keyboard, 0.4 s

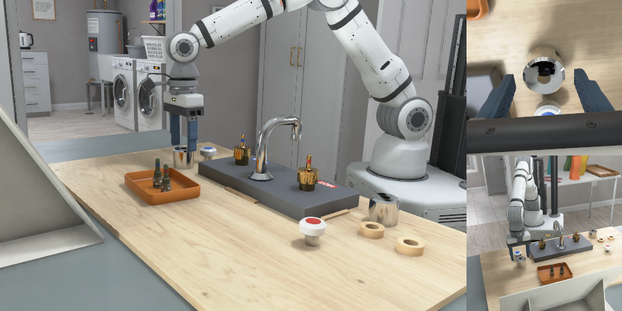R -113 246 1035, 1 100 0, -59 1 81, 68. Camera 1117, 1 26 97, 100 -3 0

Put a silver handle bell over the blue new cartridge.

> f17
